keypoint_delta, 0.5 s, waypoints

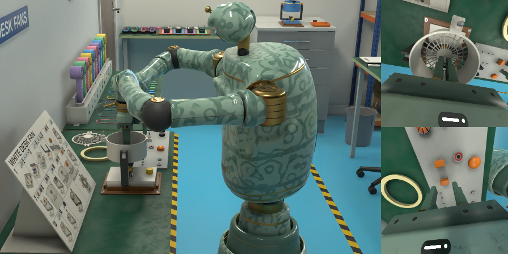R -192 747 1970, 0 100 0, 100 0 1, 38. L -204 671 1711, -1 100 0, 0 0 100, 7. Base. Camera 807, 0 33 94, 100 -1 0

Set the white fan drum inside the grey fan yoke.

R500500500 L499502500501499524501499477 B500500500
